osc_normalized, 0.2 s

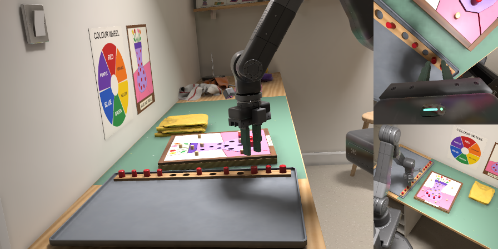R 437 -113 77, 0 0 -100, -88 -47 0, 27. Base. Camera 733 960 420, -11 -97 -23, -98 14 -10

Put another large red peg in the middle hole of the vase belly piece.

[0.009, 0.053, -0.101, 0.000, 0.000, 0.000, 0.51, 0.000, 0.000, 0.000]
